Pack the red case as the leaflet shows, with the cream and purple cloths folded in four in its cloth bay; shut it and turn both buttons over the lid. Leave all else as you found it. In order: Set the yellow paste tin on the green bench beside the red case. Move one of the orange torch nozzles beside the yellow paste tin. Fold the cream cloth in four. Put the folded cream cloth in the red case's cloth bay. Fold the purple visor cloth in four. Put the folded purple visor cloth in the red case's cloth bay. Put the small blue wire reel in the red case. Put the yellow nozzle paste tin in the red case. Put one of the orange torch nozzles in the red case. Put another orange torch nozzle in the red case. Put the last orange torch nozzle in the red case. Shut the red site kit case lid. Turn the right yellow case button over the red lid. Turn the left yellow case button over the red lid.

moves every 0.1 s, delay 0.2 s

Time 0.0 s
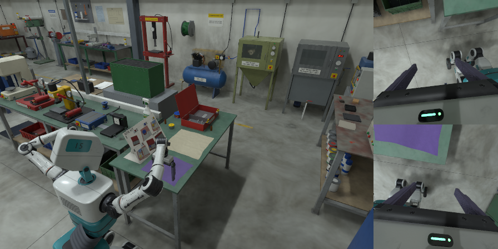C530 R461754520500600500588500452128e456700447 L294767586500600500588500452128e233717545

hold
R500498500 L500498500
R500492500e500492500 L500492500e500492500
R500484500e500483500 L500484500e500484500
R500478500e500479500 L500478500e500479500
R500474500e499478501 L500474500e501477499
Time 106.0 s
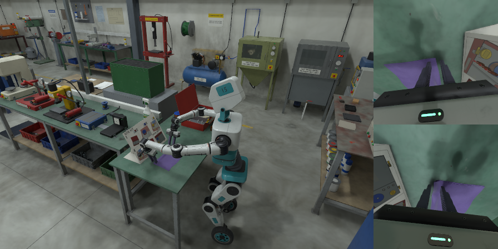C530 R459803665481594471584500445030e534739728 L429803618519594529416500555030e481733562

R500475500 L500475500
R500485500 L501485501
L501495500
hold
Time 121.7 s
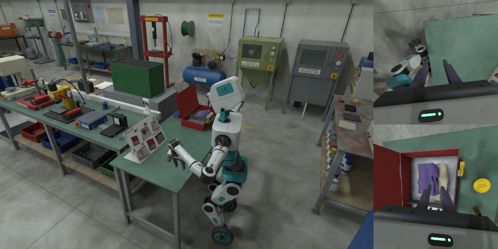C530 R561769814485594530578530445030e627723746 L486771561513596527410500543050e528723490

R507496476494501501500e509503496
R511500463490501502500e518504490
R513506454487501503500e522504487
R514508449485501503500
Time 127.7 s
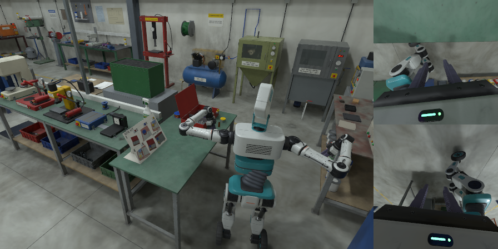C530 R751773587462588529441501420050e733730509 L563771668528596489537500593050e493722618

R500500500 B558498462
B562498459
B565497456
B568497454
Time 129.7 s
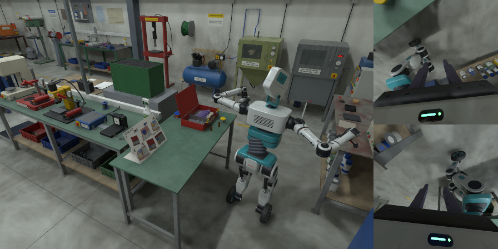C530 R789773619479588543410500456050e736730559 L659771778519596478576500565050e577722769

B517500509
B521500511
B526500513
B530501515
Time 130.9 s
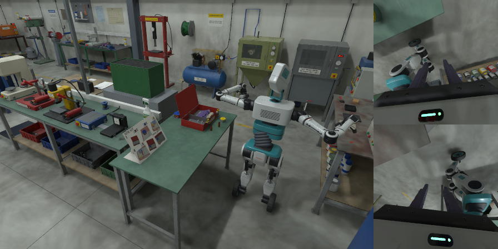C530 R817773669473588539418500443050e771730599 L665771808523596481565500576050e585722785

B559502532
B562502533
B564502534
B566502535
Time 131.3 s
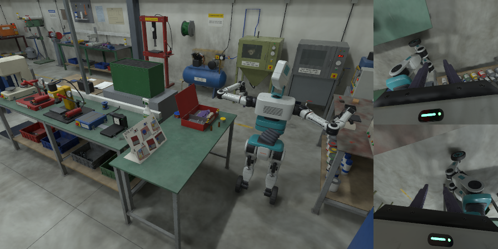C530 R831773704470588537423500436050e792730629 L667771827524596483558500582050e589722796

B568503537
B570503538
B572502538
B573502538
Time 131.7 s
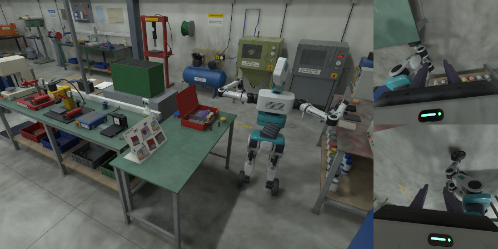C530 R843773745466588533431500428050e812730666 L666771850526596486548500588050e592722810

B574503539
B574503540
B574503540
B575503540
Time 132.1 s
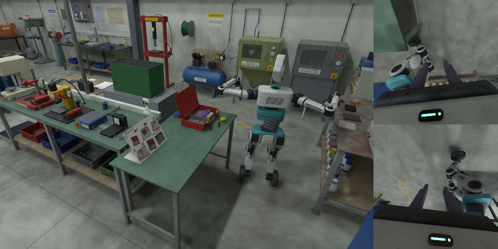C530 R851773792462588529440500420050e830730709 L663771874528596489538500593050e594722826

B575503540
B575502540
B574502540
B573503539
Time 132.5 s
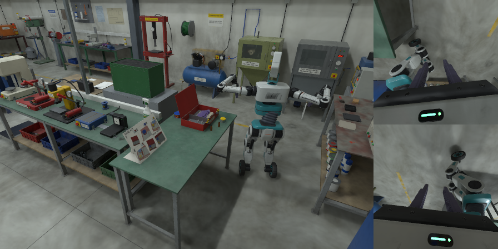C530 R853773840459588524450500413050e842730755 L657771899529596493526500597050e594722842

B572503539
B571503538
B569502537
B568502536
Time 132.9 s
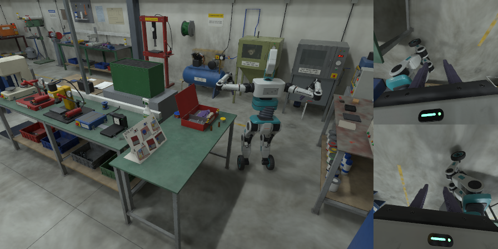C530 R850773887456588519461500408050e849730801 L648771921529596496514500599050e592722858

B566502535
B564502534
B561502533
B558502532
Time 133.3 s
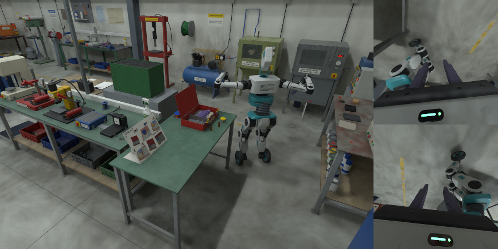C530 R842773929455588514471500404050e851730845 L637771942530596499503500600050e589722873

B556501530
B553501528
B550501526
B546501525
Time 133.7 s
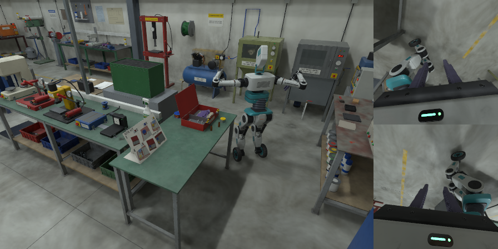C530 R830773969454588509482500402050e847730891 L625771959530596502493500600050e583722887

B543501523
B539501521
B536501519
B532501517
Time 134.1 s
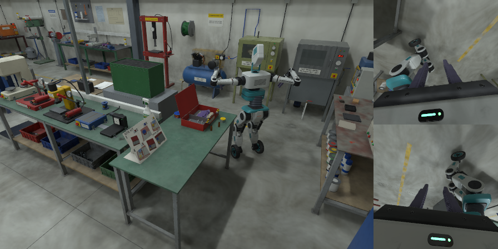C530 R821773992453588506488500401050e843730912 L616771970529596504486500599050e580722894

R501500499 B528500515
B523500513
B519500511
B516500508
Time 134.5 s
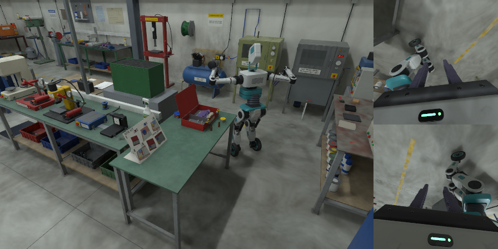C530 R812773999453588504493500400050e838730932 L609771977529595506481500598050e577722900

L500500500 B512500506
B507500504
hold
B500500502
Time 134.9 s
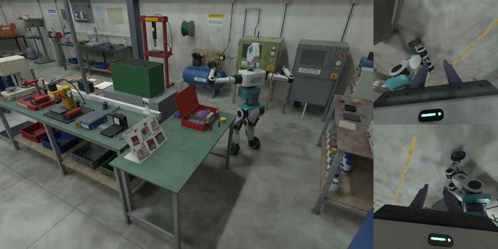C530 R808773999453588502495500400050e835730942 L606771981529596506479500598050e575722904

B501500505
B503500510
B504500515
B505500519
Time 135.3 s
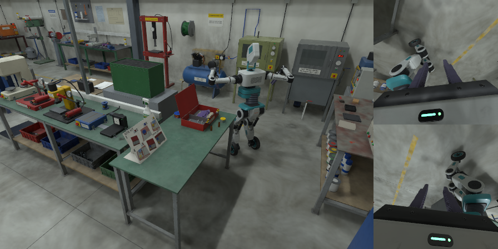C530 R807773999453588502496500400050e835730944 L605771980529596507478500598050e575722903

B505500523
R499500501 B506500527
B507500531
B509500534
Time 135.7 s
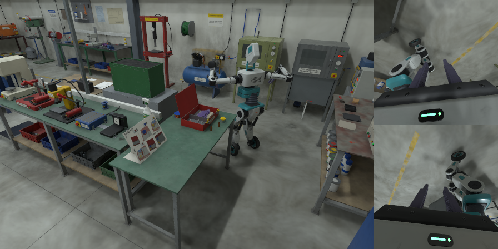C530 R801773999453588499503500400050e834730953 L602771975528596509472500596050e576722897

B509501538
B510501542
L500500499 B511501546
B512500550
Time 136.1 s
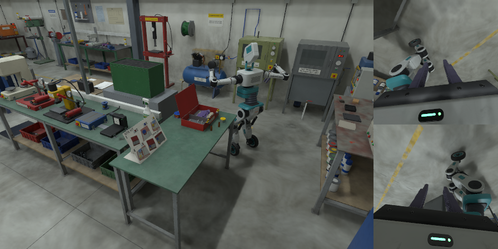C530 R788773999453588494514500401050e829730969 L596771966527596512462500592050e579722887

B512500553
B513501556
B514501559
B515501562
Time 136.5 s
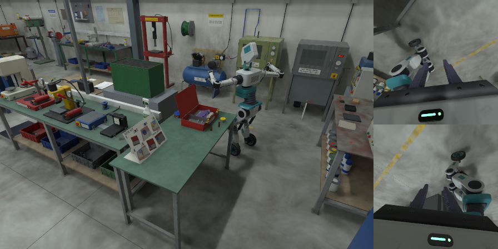C530 R769773999455588487529500404050e821730991 L591771953525596516448500585050e586722872

B515501565
R499500500 L500500499 B516501568
B516501571
B517501573
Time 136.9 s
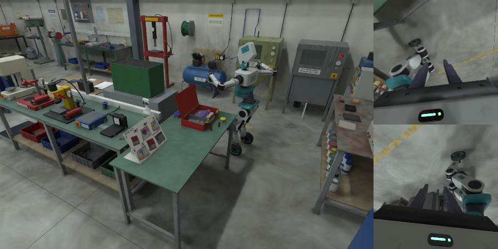C530 R741773999458588478547500412050e805730999 L586771935522596520432500574050e597722855

B517501575
B518501577
B519501579
B519502581
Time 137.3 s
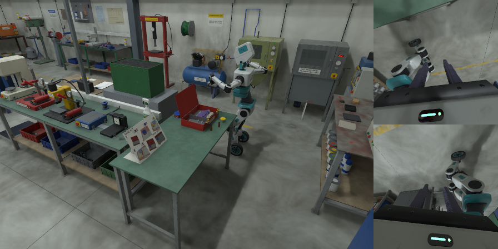C530 R706773999464588469565500424050e781730999 L586771913516596525417500556050e614722838

B519502582
R500499500500500500500 B519502583
B520501584
B520501586
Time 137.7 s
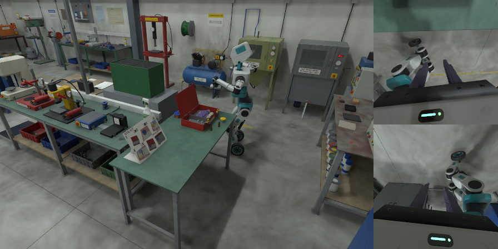C530 R666773999473588461582500443050e749730999 L591771890510595528406500534050e636722825

B520501586
B520502586
B520502587
B520502587
